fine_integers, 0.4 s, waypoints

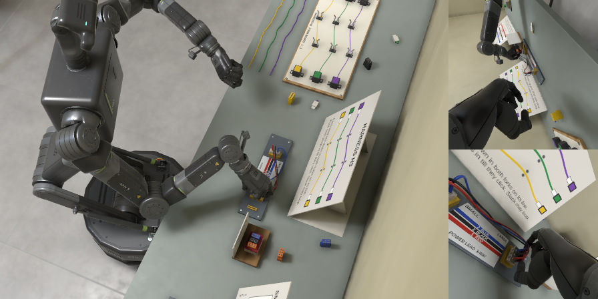R 537 -227 52, -8 -23 -97, 94 -34 0, 14, tips 17 26 107, 18 66 108, 6 45 63, -10 42 56, -22 42 51. L 484 182 150, 86 0 -50, 0 100 0, 8, tips 17 -30 107, 18 -64 108, 6 -43 74, -10 -40 66, -22 -39 60. Base. Camera 525 -959 1724, -5 47 -88, 100 5 -4
53746,-22662,5242,24423,17101,-3036,1433,1698,2633,10666,1759,6647,10777,626,4485,6307,-1009,4215,5614,-2198,4206,5079,48354,18205,15040,14,20966,8,825,1746,-3031,10660,1761,-6411,10763,594,-4301,7373,-1002,-4024,6590,-2157,-3863,5983,0,0,0

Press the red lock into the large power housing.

53752,-22726,4936,24430,17150,-2975,0,1777,3596,10295,1942,5548,10301,627,4442,6310,-1059,4169,5685,-2162,4208,5064,48350,18214,15090,13,20962,7,847,1762,-2978,10615,1783,-6420,10767,586,-4311,7395,-1005,-4110,6592,-2131,-3860,5992,3,3,1
